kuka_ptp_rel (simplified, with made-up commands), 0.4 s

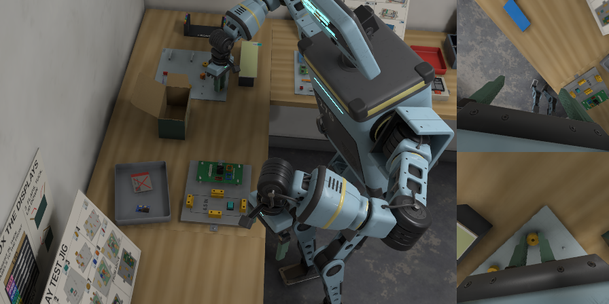R joints 96 104 -102 119 -101 64 -107, 270 -532 25, 0 0 -100, 83 55 0, 22. L joints 128 55 -88 89 100 -106 45, 512 361 306, 0 0 -100, 17 -98 0, 110. Torso joints 448. Base. Camera 958 1077 1430, -30 -64 -71, -93 38 5

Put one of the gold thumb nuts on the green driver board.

R: PTP_REL {A1 1.31, A2 1.41, A3 6.18, A4 3.08, A5 2.99, A6 6.94, A7 -2.77}
R: GRIP(0.2)
L: PTP_REL {A1 -0.03, A2 -0.03, A3 -0.02, A4 -0.10, A5 -0.02, A6 0.02, A7 -0.07}
